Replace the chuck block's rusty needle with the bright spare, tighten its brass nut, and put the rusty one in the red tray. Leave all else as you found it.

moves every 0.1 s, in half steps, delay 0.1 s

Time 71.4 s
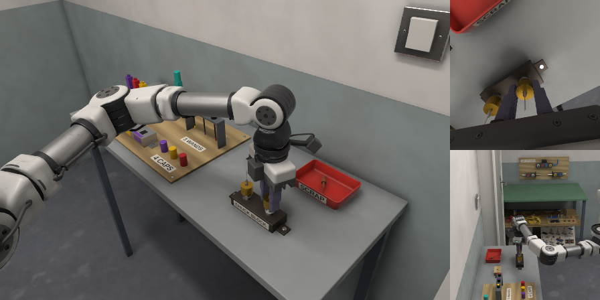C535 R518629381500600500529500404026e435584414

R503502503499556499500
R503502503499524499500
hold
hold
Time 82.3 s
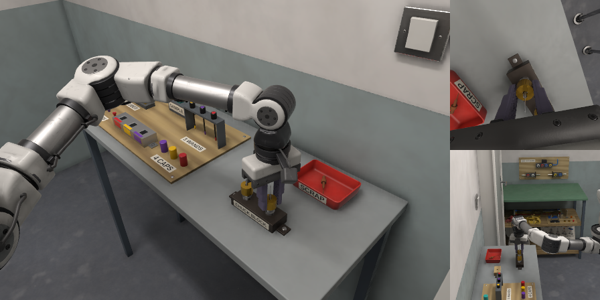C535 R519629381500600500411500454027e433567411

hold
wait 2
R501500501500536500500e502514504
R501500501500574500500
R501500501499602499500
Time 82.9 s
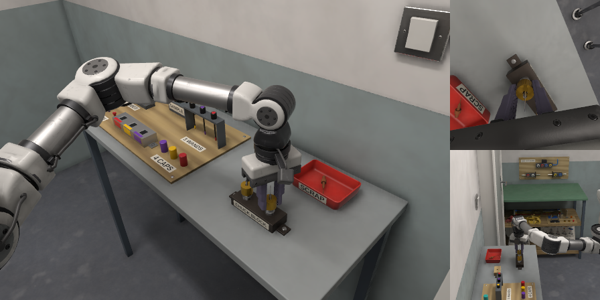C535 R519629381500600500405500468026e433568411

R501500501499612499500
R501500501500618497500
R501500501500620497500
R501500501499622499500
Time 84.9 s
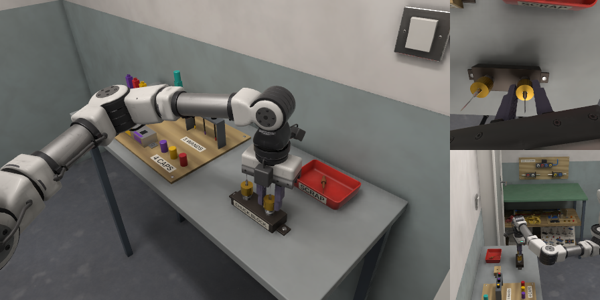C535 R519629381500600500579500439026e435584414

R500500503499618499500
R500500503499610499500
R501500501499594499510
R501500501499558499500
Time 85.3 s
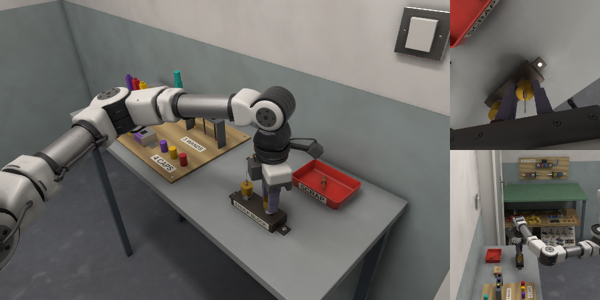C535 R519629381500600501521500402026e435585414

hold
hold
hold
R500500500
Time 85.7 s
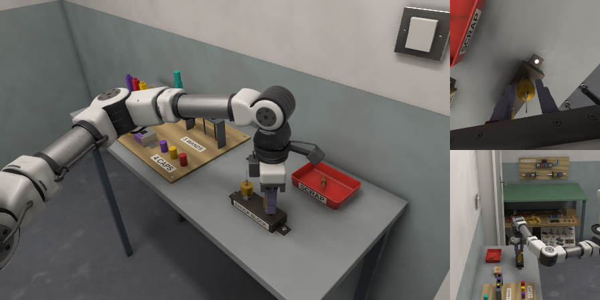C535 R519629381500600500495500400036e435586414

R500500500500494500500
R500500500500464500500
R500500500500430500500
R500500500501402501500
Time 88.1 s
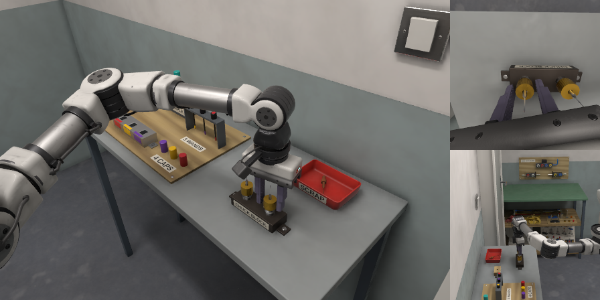C535 R519629381501600500411500546036e433574413

R500500500499382501500
R500500500500390500500e497486497
R500500500500406500500
R500500500500444500500
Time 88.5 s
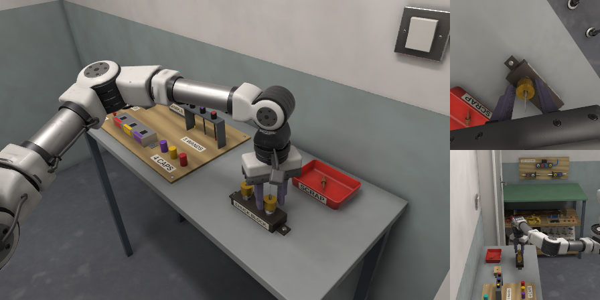C535 R519629381500600500405500470036e433570412

R500500500500478500500
hold
R500500500500500500477
R500500500
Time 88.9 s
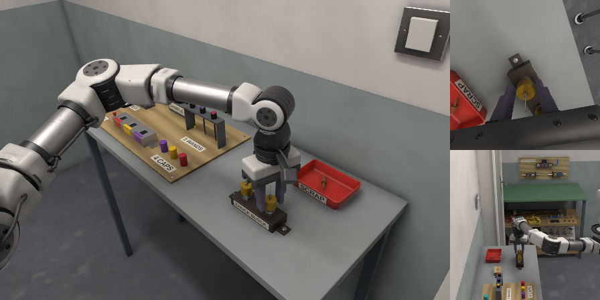C535 R519629381501600500411501454036e433569412

hold
hold
hold
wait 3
R501500501500536500500
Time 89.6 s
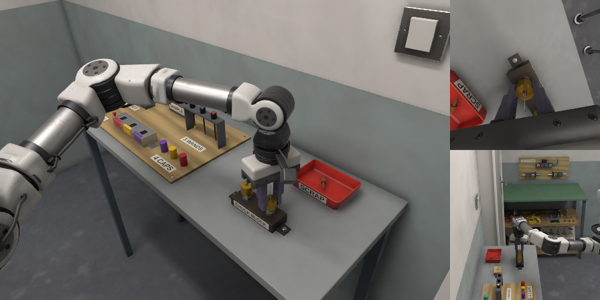C535 R519629381500600500411500454026e432569412

R501500501500572500500
R501500501500602500500
R501500501500614500500
R501500501499618499500
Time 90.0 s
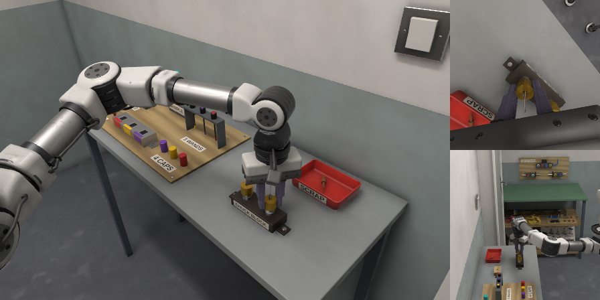C535 R519629381500600500400500494026e433571412

R501500501499620499500
R500500500499620499500
R500500500499620499500
R500500500499620499500
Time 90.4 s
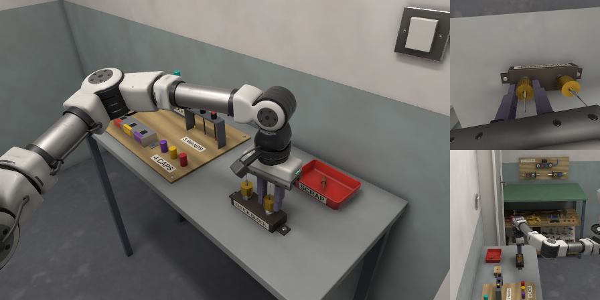C535 R519629381500600501428499569026e434575413

R500500500499620499500
R500500503497620497500
R500500503497620497500
R500500503497620500500
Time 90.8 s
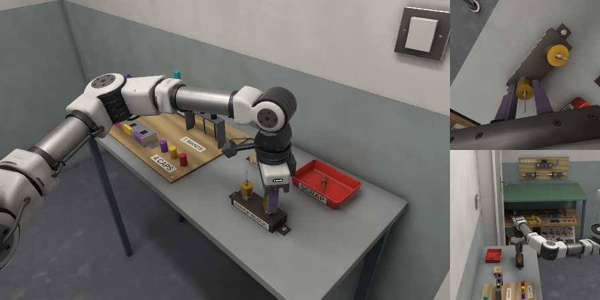C535 R519630381500600501493499600026e434578413

R500500503497620500500
R500500503497620500500
R500500503497620500500
R500500503497620500500
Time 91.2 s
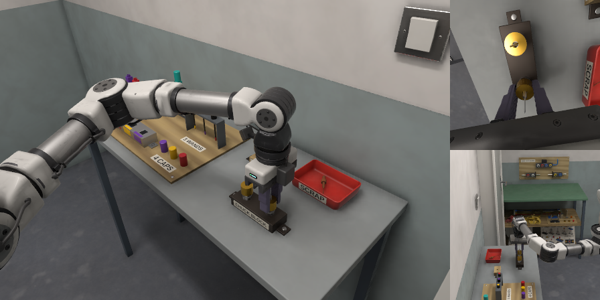C535 R519630381500600501576499564026e434580414

R500500503497620500500
R502500504499620499500
R502500504499620499500
R502500504499620499500
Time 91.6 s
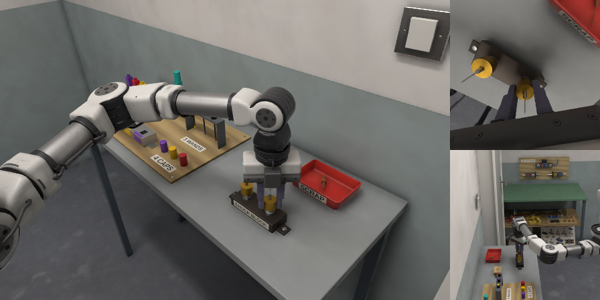C535 R519630380500600500600500497026e434583414

R502500504499620499500
R502500504499618499500
R502500504499618499500
R503500503499608499500
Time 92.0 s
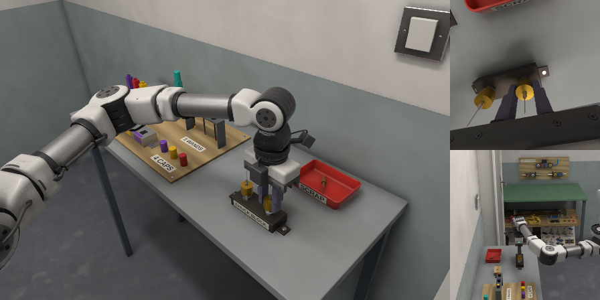C535 R518630380500600500564500424026e435584414

R503500503499592499510
R503500503499556499500
R503500503499524499500
hold
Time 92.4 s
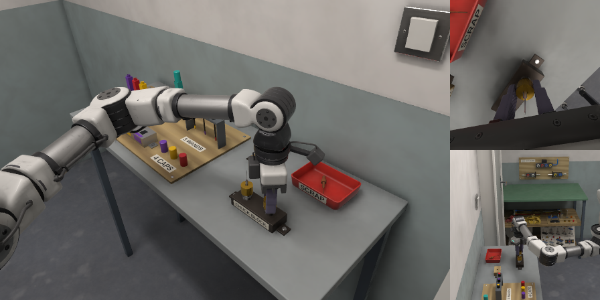C535 R519630381500600501497501400036e435585414

R500498500499494499500e499510501
R500498500500464500500
R500500500500430500500
R499502499500402500500
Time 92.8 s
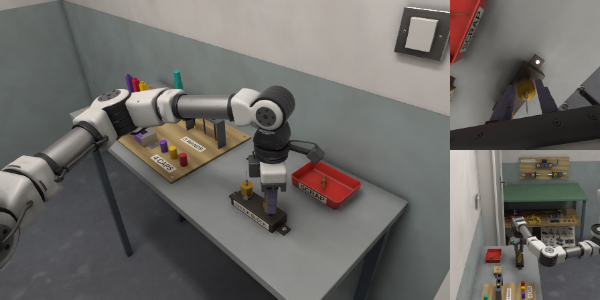C535 R519629381500600500504500400036e435586414

R499500499500388500500
R500500500500382503500
R501500501499380501500
R500500500500380500500e500498500
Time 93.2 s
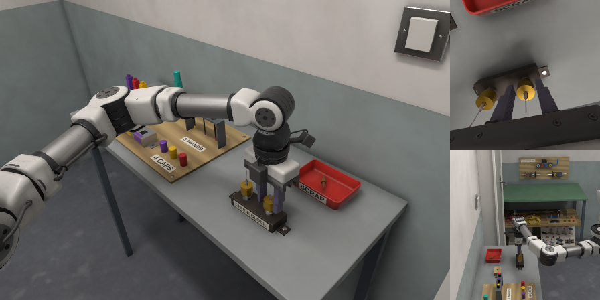C535 R519630381500600500570500429036e434584414

R500500500500380500500
R500500500500380500500
R500500500500380500500
R500500500500380503500
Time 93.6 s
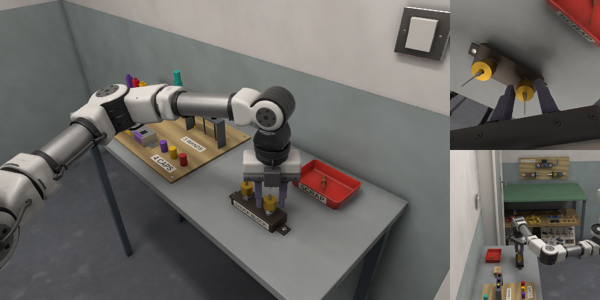C535 R519630381501600500600499504036e434583414

R500500500499380501500
R500500500500380500500
R500500500500380500500
R500500500501380501500e497494500
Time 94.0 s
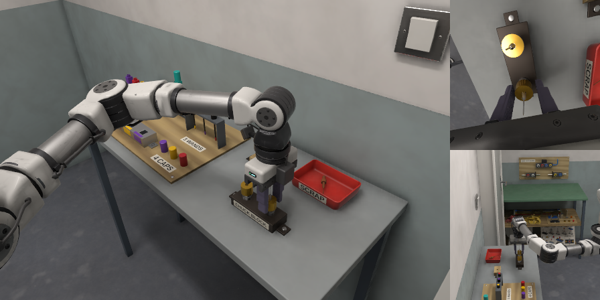C535 R519630381500600500564500577036e434580414

R500500500501380501500
R500500500500380500500
R500500500500380500500
R500500500500380500500
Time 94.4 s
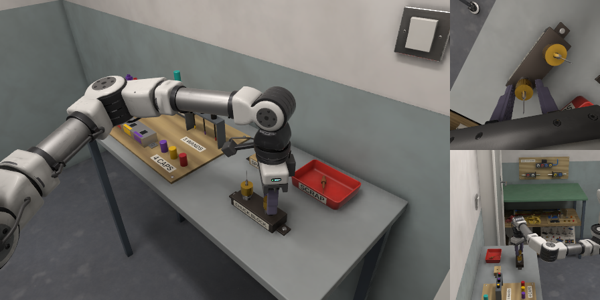C535 R519630381500600500486500599036e434578413

R500500500500380503500
R500500500499380501500
R500500500500380500500
R499500499501380501500e497484497
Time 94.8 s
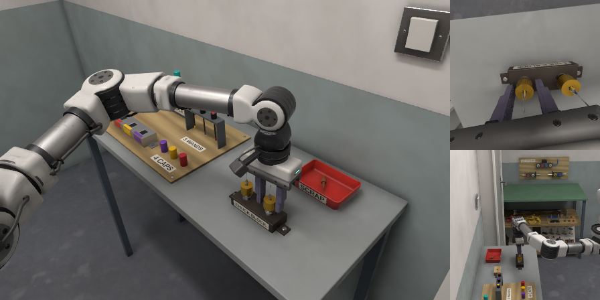C535 R519630381500600500423500564036e433574413

R501498499501382501500
R501500499501390501500
R500500500500406500500
R500500500500442500500
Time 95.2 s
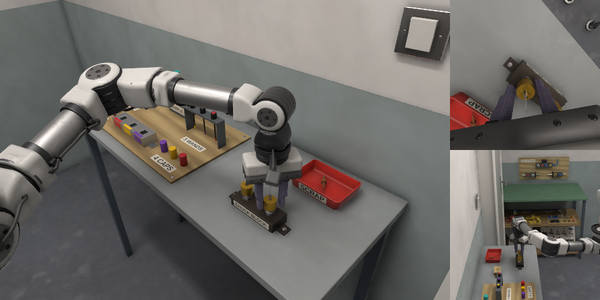C535 R519630381500600500401500487036e433571412

hold
hold
R500500500500500500477
hold
hold
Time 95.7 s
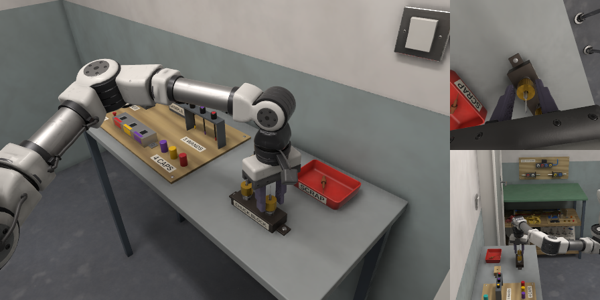C535 R519630381500600500411500454036e433569412

hold
hold
R501500501
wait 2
R501500501500536500500
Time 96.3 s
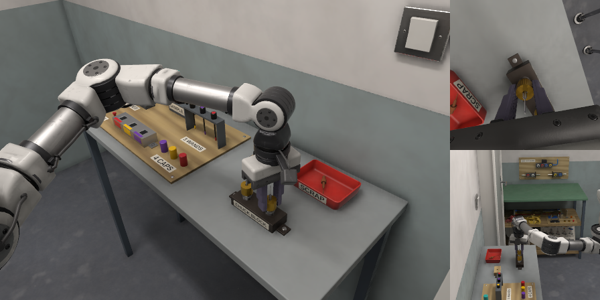C535 R519630381500600500411500454026e433569412

R501500501499574499500
R501500501499602499500
R501500501499612499500
R501500501499618499500
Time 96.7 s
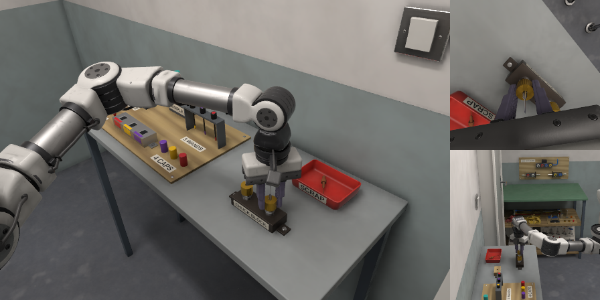C535 R519630381500600500400500494026e433571412

R501500501499620499500
R501500501499620499500e500528506
R501500501499620499500
R501500501499620499500
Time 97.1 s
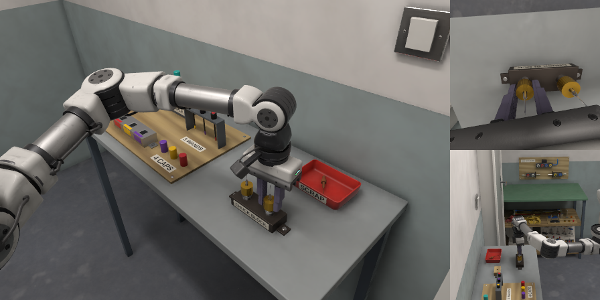C535 R519630381500600501421499561026e434575413

R501500501497620497500
R501500501497620497500
R500500503497620500500
R500500503497618500500
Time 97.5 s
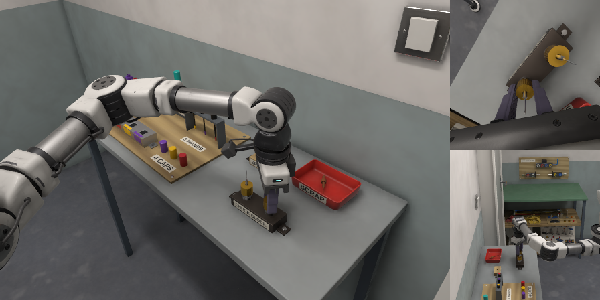C535 R519630381500600501492499600026e434579413

R500500503497618500500
R500500503497620500500
R500500503497620500500
R500500503499620499500
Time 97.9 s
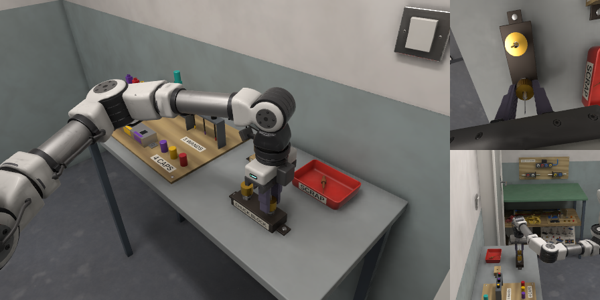C535 R519630381500600501576499565026e434581414

R500500503499620499500
R500500503500620500500
R502500504500618500500
R502500504499618499500
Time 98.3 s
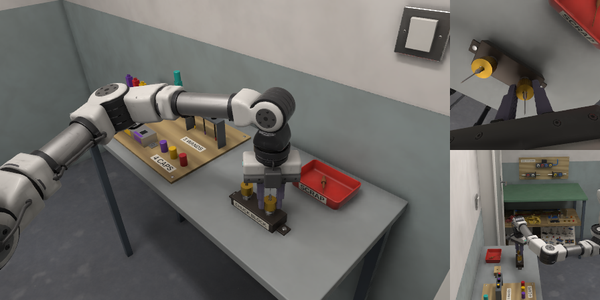C535 R519630381500600500600500498026e434583414

R502500504499618499500
R502500504499612499500
R502500504499602499500
R499500501500592500500
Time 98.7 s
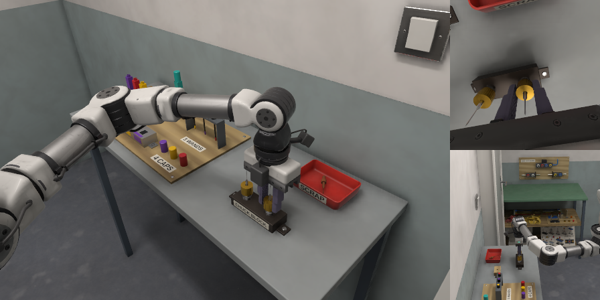C535 R519630381500600500567500426027e435585414

R499500501500580497500
R499500501499564499500
R499500501499552499500
R497500503499534499500
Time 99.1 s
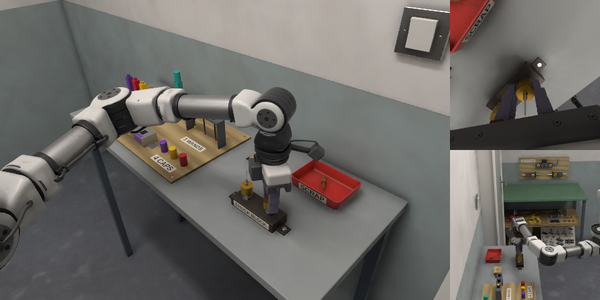C535 R519630381500600501510501401028e435585414

hold
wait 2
R500500503500500500517
hold
hold
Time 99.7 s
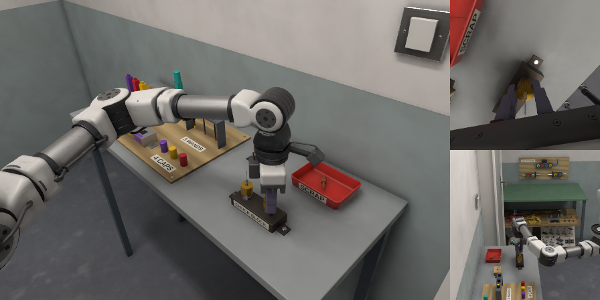C535 R519630381501600500495500400027e435586414

hold
hold
hold
R499500499
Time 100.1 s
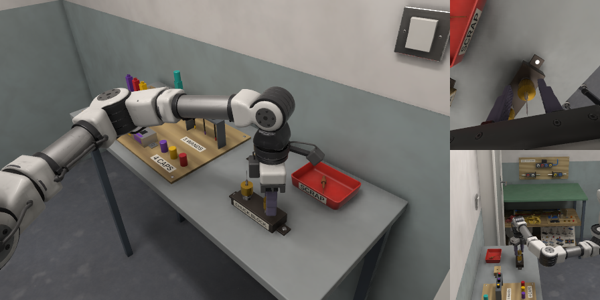C535 R519630381501600500495500400044e435586414

hold
hold
hold
R500490500
R500478500
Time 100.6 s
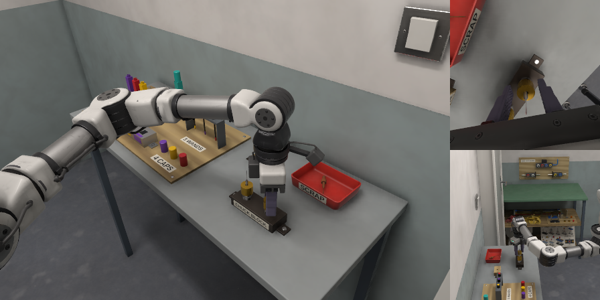C535 R519630381501600500495500400044e434586414

R500452500e503456494
R500432500e498440493
R497416494e501438490
R491414489
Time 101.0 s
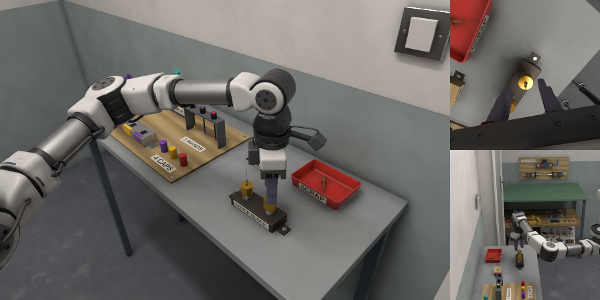C535 R519619381501600500496500400044e434579413

R484420473
R475432462
R475452462500500503500
R481470474
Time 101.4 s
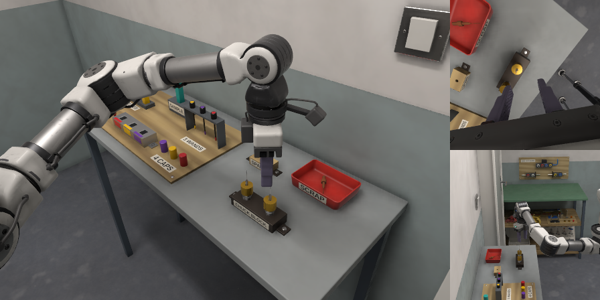C535 R515604375501600500496500400044e434570411

R491486486
hold
hold
hold
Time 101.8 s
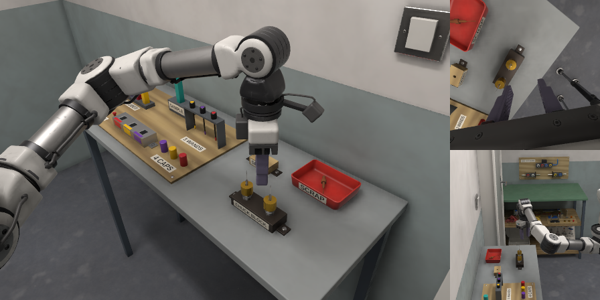C535 R513601373500600500496500400044e434567411

hold
hold
hold
hold
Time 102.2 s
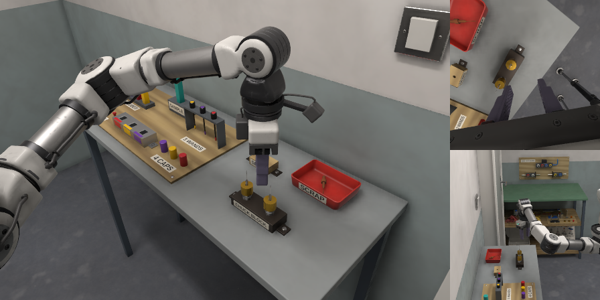C535 R513601373500600500496500400044e434567411

hold
hold
hold
hold
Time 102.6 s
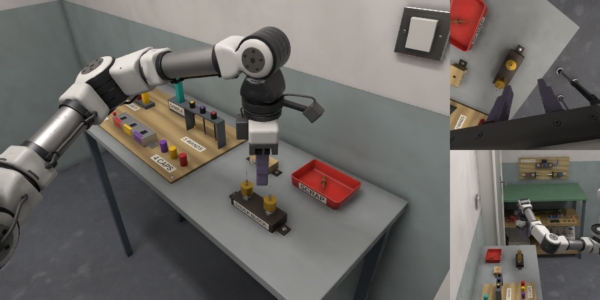C535 R513601373500600500496500400044e434567411

done
